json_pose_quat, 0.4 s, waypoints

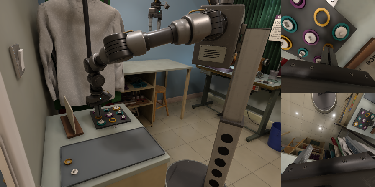R 452 -28 489, 0 0 -100, 0 100 0, 110. L 539 445 33, 1 0 -100, 19 98 1, 4. Base. Camera -74 1021 504, 47 -80 -38, -86 -52 3
{"right": {"position": [0.452, -0.028, 0.489], "rotation": [0.002, 0.000, 1.000, 0.001], "gripper": 0.110}, "left": {"position": [0.539, 0.445, 0.033], "rotation": [0.004, 0.096, 0.995, 0.002], "gripper": 0.004}, "base": [0.000, 0.000, 0.000]}

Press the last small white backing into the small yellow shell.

{"right": {"position": [0.456, -0.025, 0.488], "rotation": [0.000, 0.000, 1.000, 0.000]}, "left": {"position": [0.538, 0.446, 0.032], "rotation": [0.002, 0.100, 0.995, -0.002], "gripper": 0.014}}
